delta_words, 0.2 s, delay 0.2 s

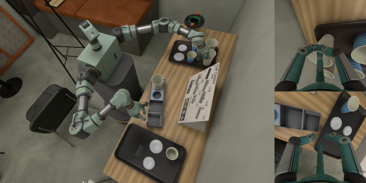R -104 919 280, 36 91 -19, -46 0 -89, 28, tips 0 -22 147, 19 11 146, -19 11 146. L 414 1004 766, 46 88 -7, -88 47 2, 0, tips 0 4 146, 6 -5 146, -7 -5 146. Base. Camera 1130, -13 89 44, 99 15 0

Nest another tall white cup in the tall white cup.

R open 1t500500500i500500500m500500500 L left 3 up 29 near 1 cw 1 open 4t500487492i485510490m516510490 B500500500
